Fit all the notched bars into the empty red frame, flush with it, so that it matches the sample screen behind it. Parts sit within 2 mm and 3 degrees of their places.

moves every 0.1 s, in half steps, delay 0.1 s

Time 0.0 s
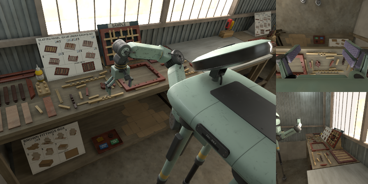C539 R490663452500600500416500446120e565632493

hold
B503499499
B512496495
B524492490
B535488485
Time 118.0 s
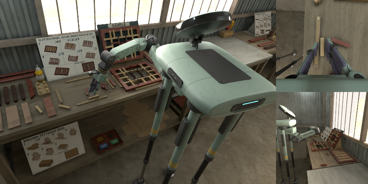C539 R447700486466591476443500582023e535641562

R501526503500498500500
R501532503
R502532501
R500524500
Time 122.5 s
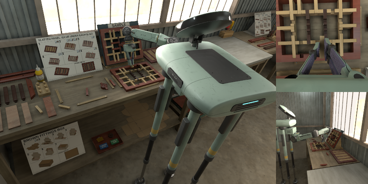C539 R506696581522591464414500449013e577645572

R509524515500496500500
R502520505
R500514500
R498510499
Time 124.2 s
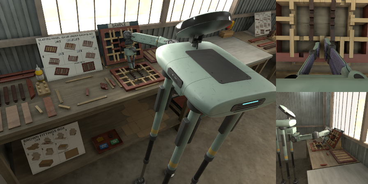C539 R507705584523591465416500445013e578650574

R500510500e499488497
R498512499e497488497
R498508499e497488497
R498504499e499490497
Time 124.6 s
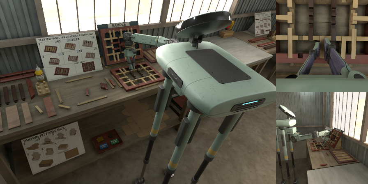C539 R507707584523591465416500446013e578648573

hold
hold
hold
R500502500500500500510
R500502500502500501509
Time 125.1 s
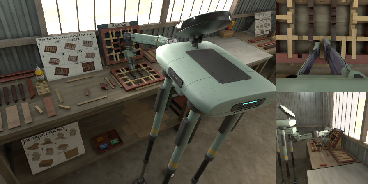C539 R507707584523591465416500446013e577647573

hold
hold
hold
hold
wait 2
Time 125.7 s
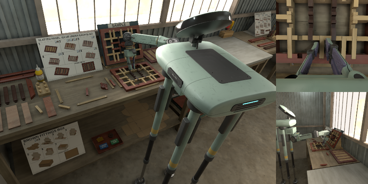C539 R507707584523591465416500445022e578647573

R498472499
R494448493498502499500
R475444467500512500500
R455458442500524500500
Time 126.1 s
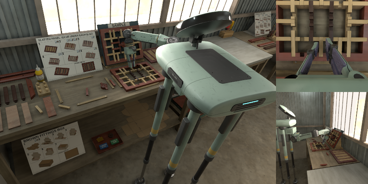C539 R506700583522591465415500447022e577645572

R445474431500534500500
R443486430500538500500e488480493
R445492431497538501500e491480492
R446496429497538501500e492498499
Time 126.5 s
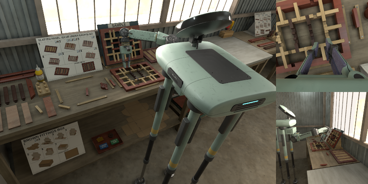C539 R495695568513591461405501469022e575640571

R445500431499538502500e493514506
R444500433499538502500e490522509
R443500430497540501500e486520507
R445500431497538501500e484504502
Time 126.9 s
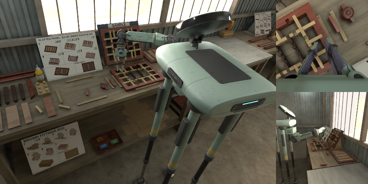C539 R483695553501591458400500497022e573641571

R445500431500538500500e482504501
R445500431500538500500e478508501
R446502433499538502500e477498497
R444500433499540502500e473498497
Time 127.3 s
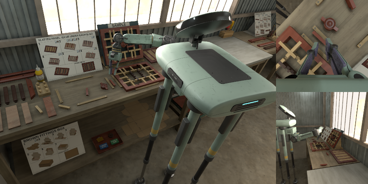C539 R471695538490591459403501526022e568642571

R445498431499538502500e467500497
R444500433499538502500e460504496
R445500431500538500500e455500494
R445500431500538500500e449500491
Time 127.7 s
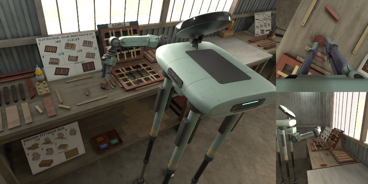C539 R459695523478591464415501553022e560642570

R446500433501538503500e449496487
R444500433499540502500e442496482
R446500433499538502500e437500480
R445500431499538502500e430506476
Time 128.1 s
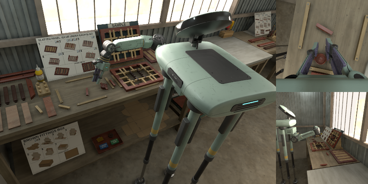C539 R447695508469591472433501574022e548641567

R445500431500538500500e426498469
R446500433502538501500e422502463
R446500433502540501500e422496454
R446500433499538502500e423504452
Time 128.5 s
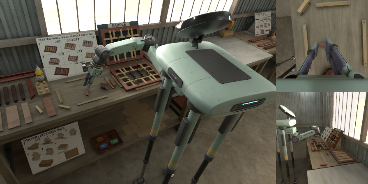C539 R435695493463591482456500590022e531642560

R446498433499538502500e424500444
R446500433499538502500e421506436
R446502433502538501500e421510429
R447504432502538501500e426506423
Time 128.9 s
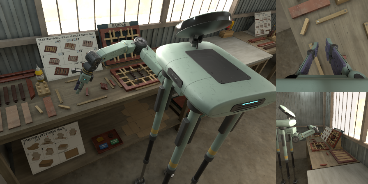C539 R422695476459591494487500599022e510643544

R447504432501538503500e435492413
R449504435499536502500e442494412
R454508444500528500500
R463512454500518500500
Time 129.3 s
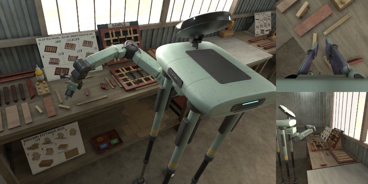C539 R412696464458591504511500599022e500642530

R477514473
R488516486
R495514496
R500510500
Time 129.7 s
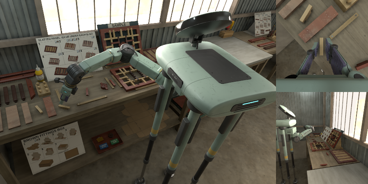C539 R407699458459591507516500599022e494644521

hold
hold
hold
R501514498
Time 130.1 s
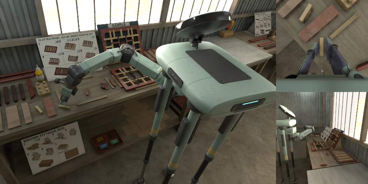C539 R407700458458591506516500599022e494645521

R501526498
R501534498
R498530499
R500522500
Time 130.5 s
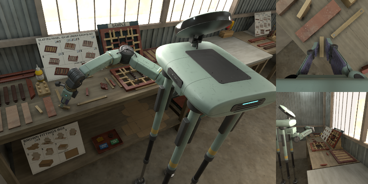C539 R407706458458591506516500599022e493647521

R500516500
hold
R500502500
R500500500500500500478
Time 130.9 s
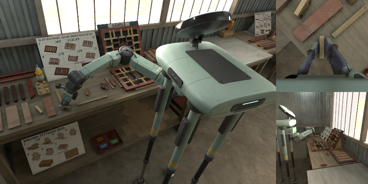C539 R407708458458591506516500599022e493648521

hold
hold
hold
hold
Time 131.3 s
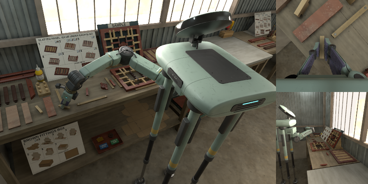C539 R407708458458591506516500599013e493648521

hold
hold
hold
R500474500
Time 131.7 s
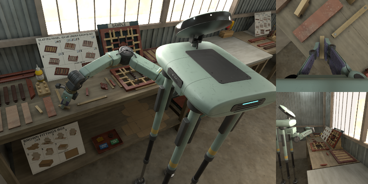C539 R407708458458591506516500599013e493648521

R505448504
R521436526500504500500
R542440550500508500500
R558460568500510500500e541490567
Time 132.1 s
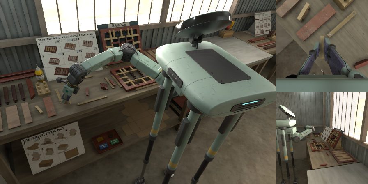C539 R411698462458590507518500598013e496644523

R565476578501514498500e546504576
R567490583501516498500
R569494584501516498500
R571500583501516498500
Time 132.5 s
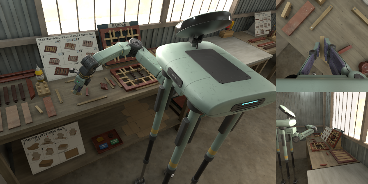C539 R425693478459590512527500596013e506641539

R571502583501516498500e560522569
R571502584499516497500e561532567
R570502586499516497500e570518560
R569500582501516498500e578504553
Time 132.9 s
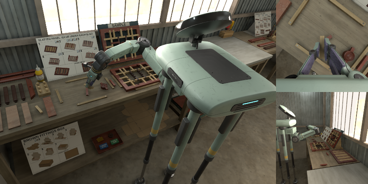C539 R440693496460590516538501592013e520644554

R571502583501516498500
R569502584501516498500
R571502584501516498500
R569500582501516498500
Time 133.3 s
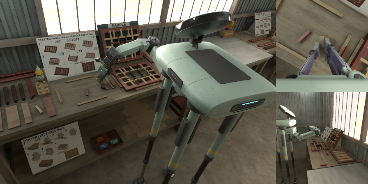C539 R455693514463590521549500587013e539645565

R569500582501516498500
R569500582498516499500
R571502584500516500500
R569500584501516498500e596520515
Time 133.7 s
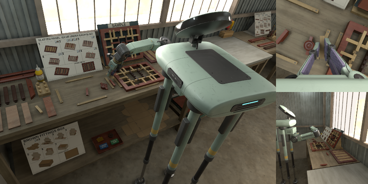C539 R470692532465591524558501581013e560646572

R569500584501516498500e602506505
R568500581501516498500e601502497
R571500583501516498500e599510492
R569500582500514500500e594518488
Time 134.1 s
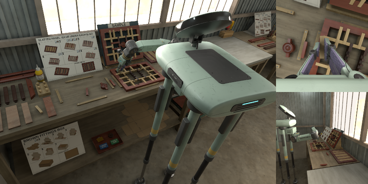C539 R485692550469591529568500574013e582649573

R568502581500514500500
R568500579501516498500
R569500582501516498500
R569502584500516500500
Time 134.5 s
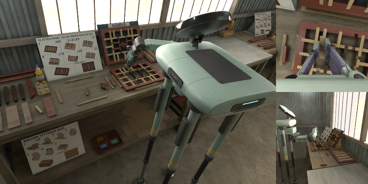C539 R502693570473591532576500565013e606654568

R569504582500516500500
R567508578501514498500
R561510572501512498500
R548516555500510500500
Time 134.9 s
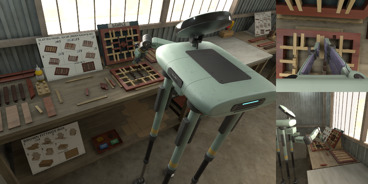C539 R515694585476591534582500558013e617657564

R538522544
R521522526503502499500
R509520510
R502516501
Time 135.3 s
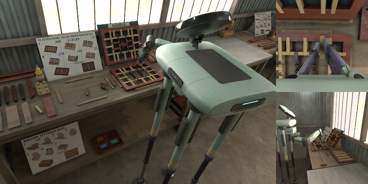C539 R522698593477591535584500555013e623661560

R502514501
R500512500
R500508500
R498504499
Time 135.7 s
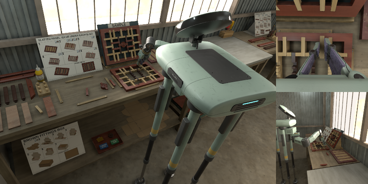C539 R522701593477591536584500554013e624663560

R500504500
Re499510502
hold
hold
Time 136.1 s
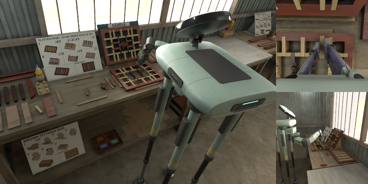C539 R522702593477591535584500554013e624664560

hold
R499506497
R499510497
R500510500
R500510500
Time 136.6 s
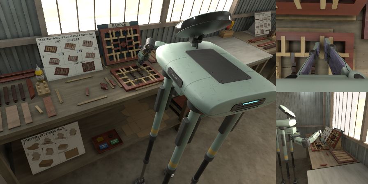C539 R522703593477591536584500554013e624665561

R500510500
R500510500
R500510500
R500512500
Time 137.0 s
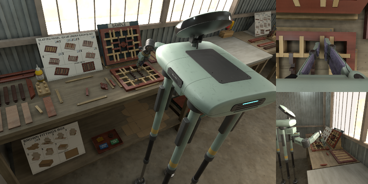C539 R522705593477591536584500554013e624666560

R500512500
R500508500
R500504500
hold
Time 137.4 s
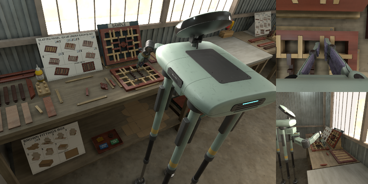C539 R522707593477591536584500554013e624667560

hold
R500502500500500500510
R500502500500500500507
R500500500
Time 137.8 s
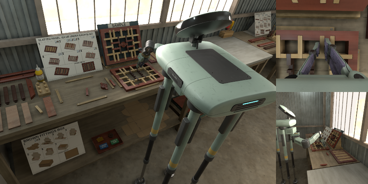C539 R522708593477591535584500554017e624667560

hold
hold
hold
R502476501
R506452502498498499500
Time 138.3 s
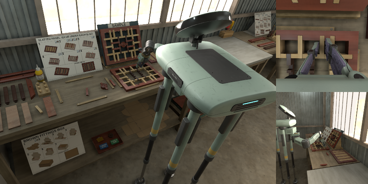C539 R522706593477591535584500554020e624666560

R518454508496486498500
R535470515495472496503
R543482521493466495503
R543488521492464492500
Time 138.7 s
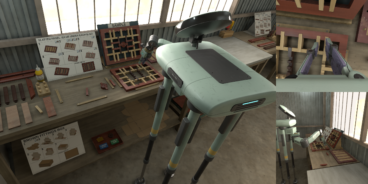C539 R527698595475592530575500566023e627664558

R542494520492464492500
R542496520494464493500
R542498518495464491500
R542498518495464491500
